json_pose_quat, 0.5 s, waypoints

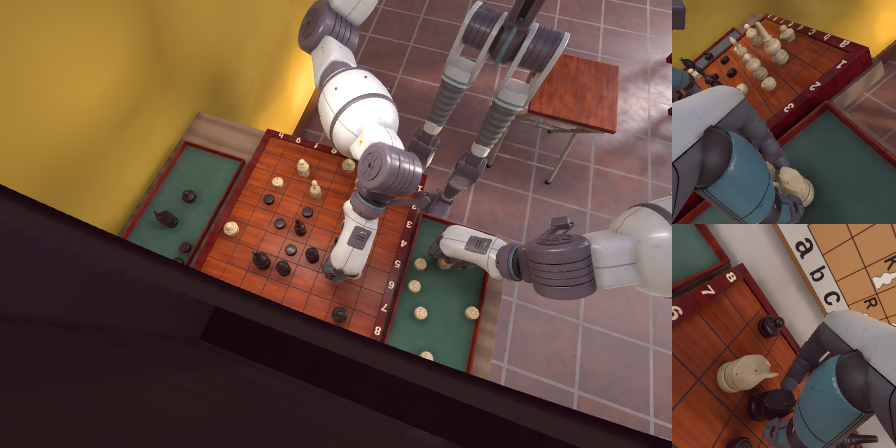R 733 -86 77, 11 -39 -91, 96 29 0, 18, tips 21 32 154, 22 87 155, 9 54 83. L 587 130 52, 0 0 -100, -3 100 0, 15, tips 21 -32 154, 23 -81 156, 9 -54 93. Base. Camera 890 30 754, -31 -21 -93, -53 85 -1
{"right": {"position": [0.733, -0.086, 0.077], "rotation": [0.166, 0.585, 0.784, -0.125], "gripper": 0.018, "thumb": [0.021, 0.032, 0.154], "index": [0.022, 0.087, 0.155], "middle": [0.009, 0.054, 0.083]}, "left": {"position": [0.587, 0.130, 0.052], "rotation": [0.001, 0.017, -1.000, 0.002], "gripper": 0.015, "thumb": [0.021, -0.032, 0.154], "index": [0.023, -0.081, 0.156], "middle": [0.009, -0.054, 0.093]}, "base": [0.000, 0.000, 0.000]}

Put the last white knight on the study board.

{"right": {"position": [0.734, -0.091, 0.107], "rotation": [0.162, 0.588, 0.783, -0.125], "gripper": 0.028, "thumb": [0.021, 0.024, 0.154], "index": [0.022, 0.091, 0.155], "middle": [0.009, 0.054, 0.093]}, "left": {"position": [0.587, 0.131, 0.052], "gripper": 0.001, "thumb": [0.021, -0.037, 0.152], "index": [0.023, -0.077, 0.154], "middle": [0.009, -0.053, 0.085]}}
